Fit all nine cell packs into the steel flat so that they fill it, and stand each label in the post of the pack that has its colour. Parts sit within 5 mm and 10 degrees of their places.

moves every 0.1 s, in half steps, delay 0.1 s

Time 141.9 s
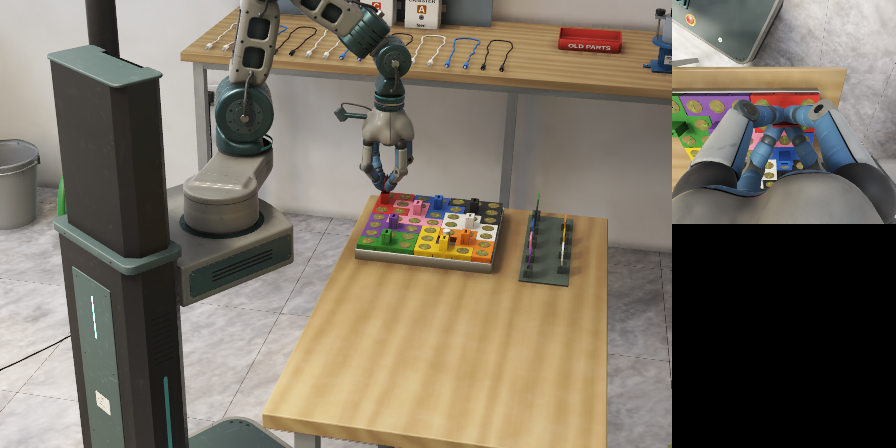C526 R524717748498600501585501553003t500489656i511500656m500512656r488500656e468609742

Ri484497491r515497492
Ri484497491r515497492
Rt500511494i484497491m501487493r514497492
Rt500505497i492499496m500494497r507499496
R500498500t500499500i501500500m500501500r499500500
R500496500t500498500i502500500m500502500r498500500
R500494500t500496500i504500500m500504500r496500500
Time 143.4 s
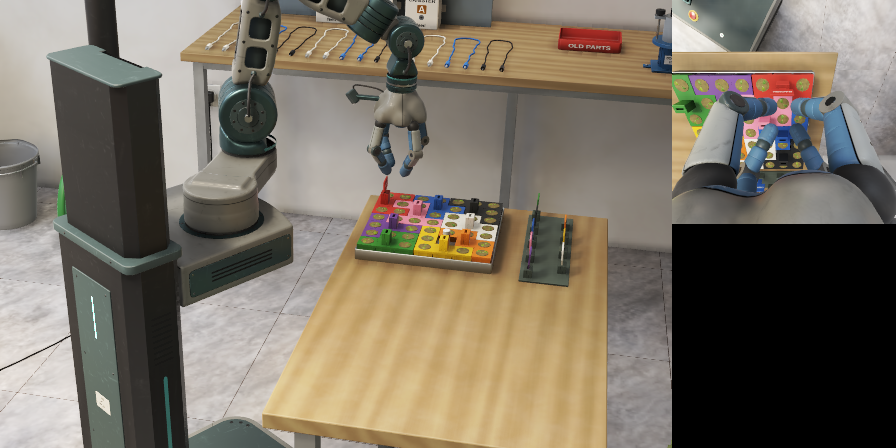C526 R532707748498600501585501553030t500475658i525500658m500524658r475500658e467609741

R607508492e596526501
R612512493
R609518494500500497500
R612520493
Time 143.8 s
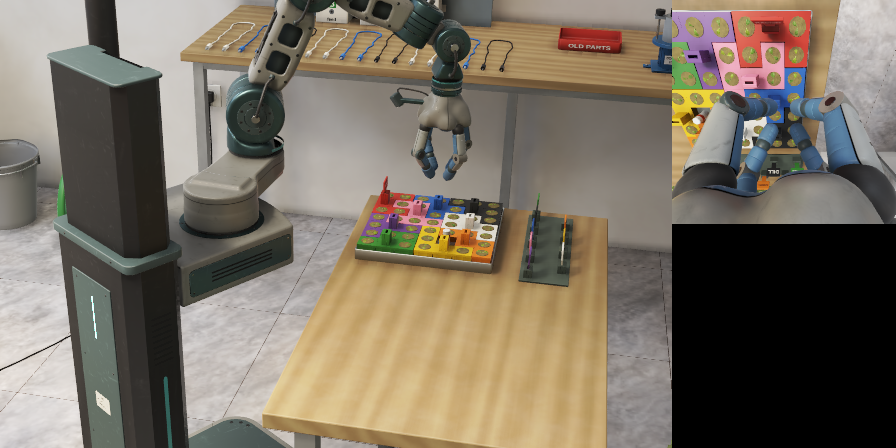C526 R557709747498600500585501553030t500476658i524500657m500524658r475500658e493615741

R612522493
R612520493
R613522492
R613520492
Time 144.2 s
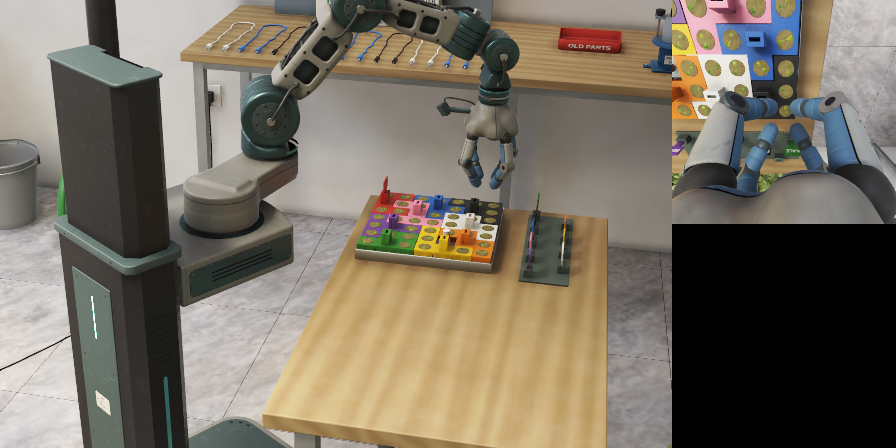C526 R578713745498600500585501553030t500476658i524500657m500524658r475500658e509622739

R602520493
R588516495501500496500
R564510496
R538506497500500497500
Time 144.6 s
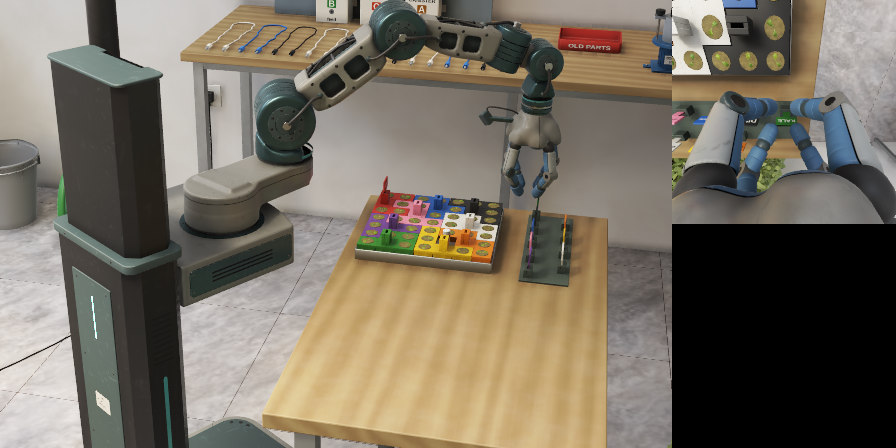C526 R599717744499600500585501553030t500476658i524500657m500524658r475500658e529636736

R517502498
R504500501
hold
hold
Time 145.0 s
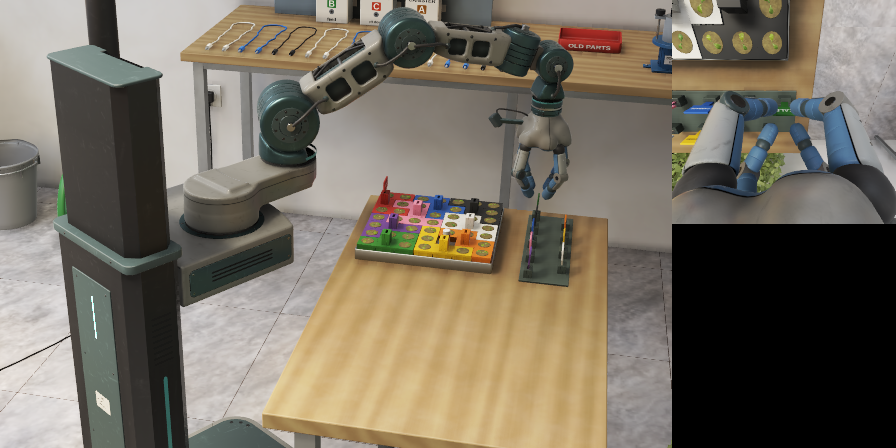C526 R601717744500600500585500553030t500476658i524500657m500524658r475500658e531638735

hold
R500516500t500505500i496500500m500495500r506500500
R500530500
R500534500t500505500i496500500m500494500r506500500
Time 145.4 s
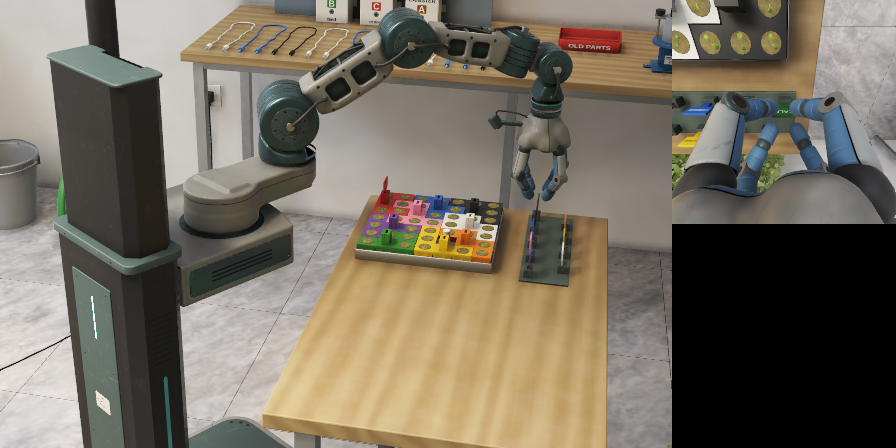C526 R601719744500600500585500553025t500478658i522500657m500522658r478500658e531638735

R500526500t500506500i495500500m500494500r506500500
R500514500t500505500m500494500r506500500
Rt500506500i495500500m500494500r506500500
Rt500506500i495500500m500494500r506500500
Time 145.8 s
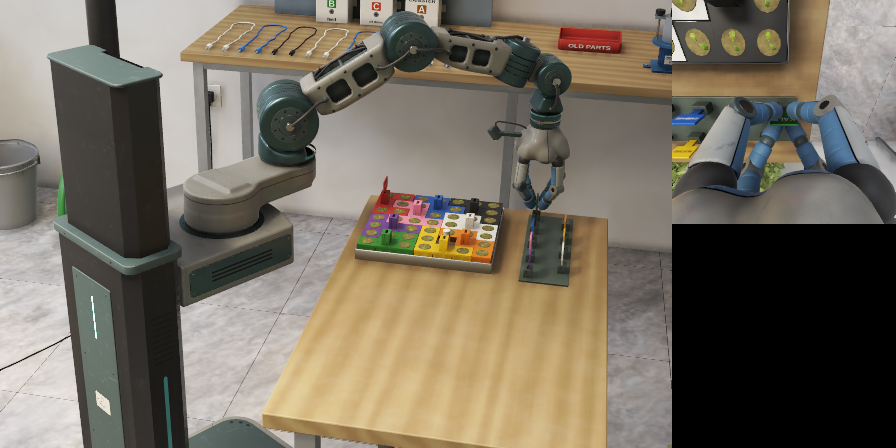C526 R601724744500600500585500553011t500485658i517500657m500515658r485500658e532640736

Rt500501499i495500500m500494499r501500499
Rt500502499i499500500m500498499r503500499
R500498500t500507496i493500496m500492495r510500495
R500490500t500511495i487500493m500486492r516500492
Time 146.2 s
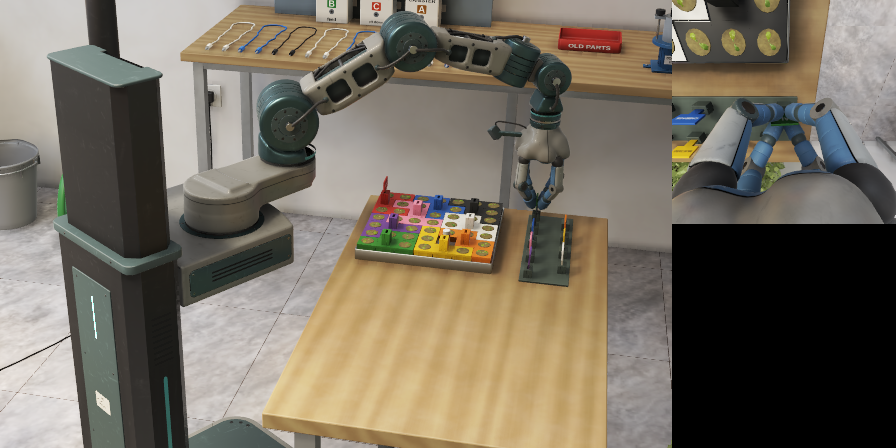C526 R601724744500600500585500553006t500487658i514500658m500512658r487500658e532640736

R500476500t500513493i482500490m500481489r520500489
R498456499i484500490r519500489
R495438496
R480428490i485500491
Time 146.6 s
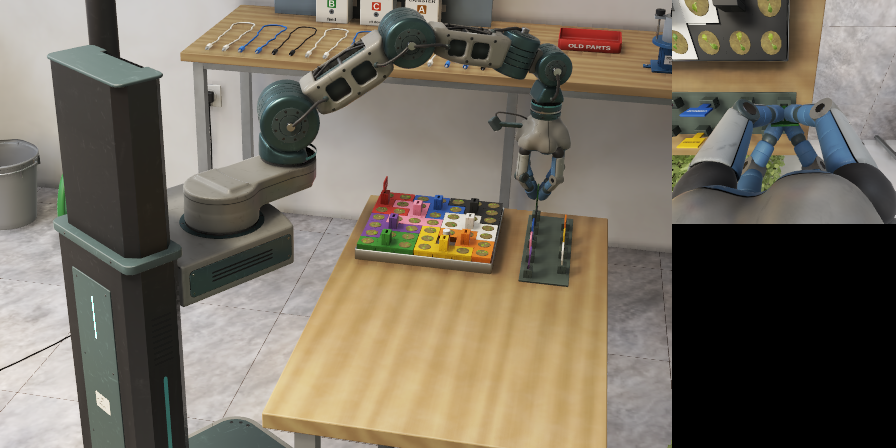C526 R601717744500600500585500553004t500488657i513500656m500511657r488500658e531638735

R462434480
R438454469
R420476460e424448497
R409490454e418452497
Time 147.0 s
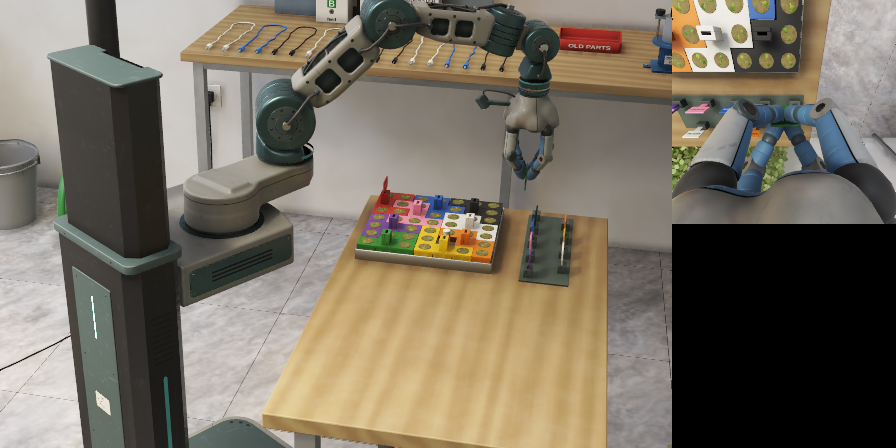C526 R592706739500600500585500553004t500488657i513500656m500511657r488500658e523628734

R406496452
R404500451
R403500449
R404500451
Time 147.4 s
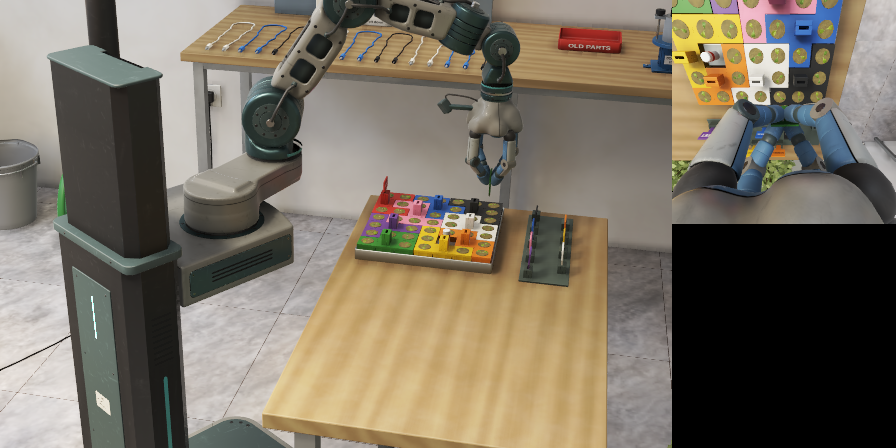C526 R572705729501600500585499553004t500488657i513500656m500511657r488500658e505618733

R404502451
R404504451
R404506451
R406508452
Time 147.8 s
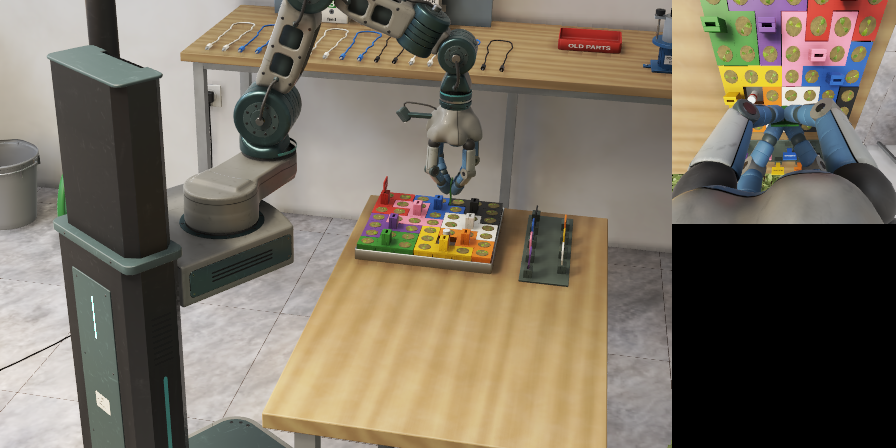C526 R549705717501600500585499553004t500488657i513500656m500511657r488500658e485611732

R407508450
R407508450
R412508454
R425508462
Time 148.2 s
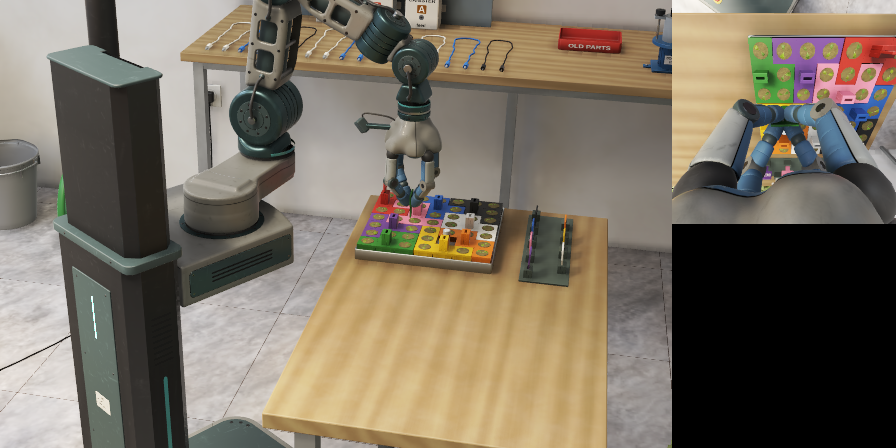C526 R532707708501600500585499553004t500488657i513500656m500511657r488500658e474609733

R445508473
R469506484
R487502490
R498500496
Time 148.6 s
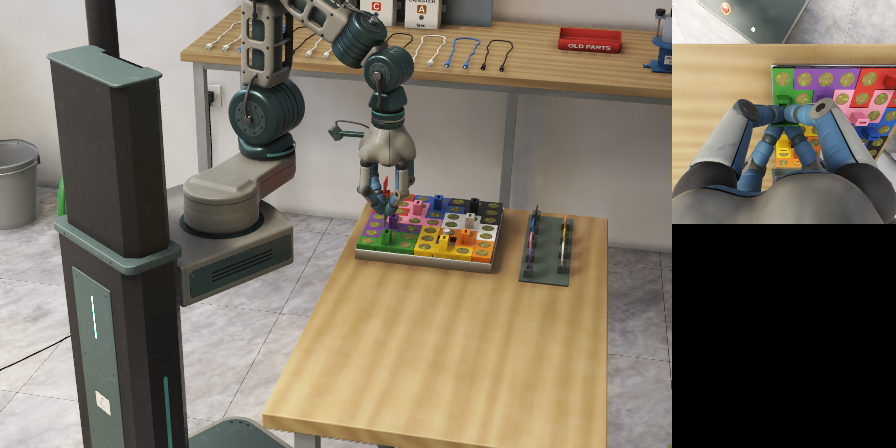C526 R522709703500600500585499553004t500488657i513500656m500511657r488500658e468608735

hold
hold
R503502500
R506504499500502500500
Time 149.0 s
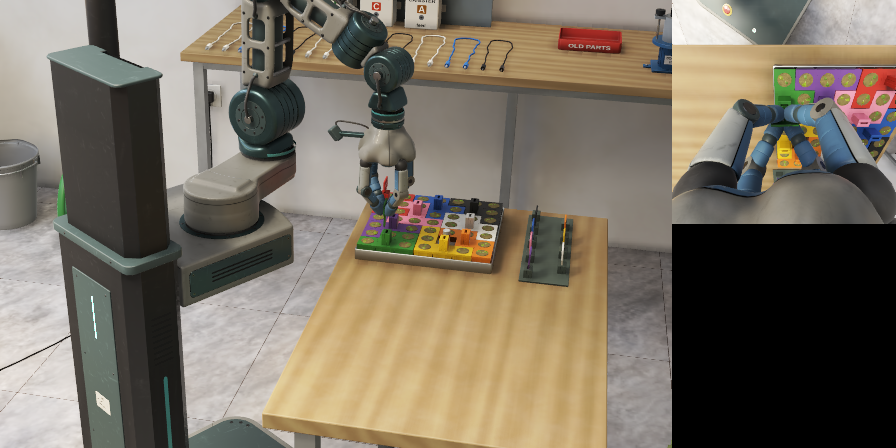C526 R522709703500600500585500553004t500488657i513500656m500511657r488500658e468608735

R507508498m499482489
R504510498500502500500m499482489
R501512498m499482489
R500512500m499482489
